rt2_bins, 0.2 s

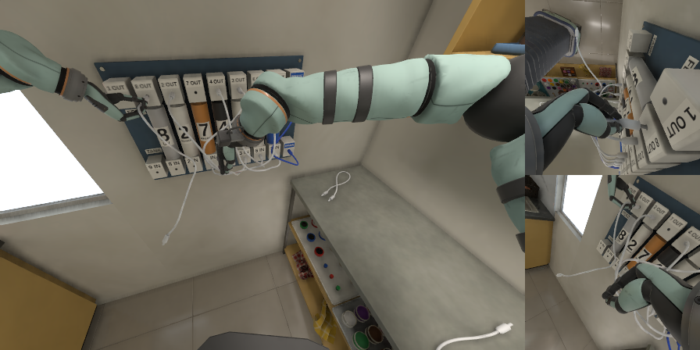R 418 122 1244, -16 18 -97, 75 66 0, 0, tips 9 39 102, 17 41 105, 5 37 57. L 560 371 1351, 90 -43 -10, 24 30 92, 0, tips 10 -33 104, 18 -48 106, 4 -40 105. Base. Head 4 38. Camera 94 9 1504, 77 5 -64, 7 -100 0

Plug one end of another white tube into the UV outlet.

0 128 128 128 128 128 128 255 128 128 128 128 128 128 128 128 128 128 125 133 124 137 134 254 128 127 127 128 128 128 128 128 128 128 128 128 128 128
